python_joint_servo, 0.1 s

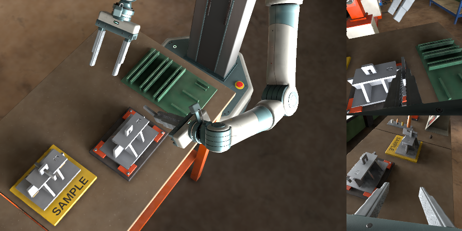R joints 110 28 -116 129 -135 72 106, 630 -73 176, 71 11 -69, 16 -99 0, 72. L joints 49 32 -26 82 -81 96 -62, 649 164 123, -11 -81 -58, -99 12 1, 7. Torso joints 705. Camera 1288 521 1477, -43 -21 -88, -56 83 8
right.servo_j([1.924, 0.486, -2.032, 2.256, -2.363, 1.254, 1.849])
right.gripper.move(0.072)
left.servo_j([0.849, 0.551, -0.447, 1.433, -1.419, 1.679, -1.076])
left.gripper.move(0.007)
torso.move(0.705)

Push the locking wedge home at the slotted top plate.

left.servo_j([0.965, 0.530, -0.465, 1.222, -1.445, 1.701, -1.161])
left.gripper.move(0.000)
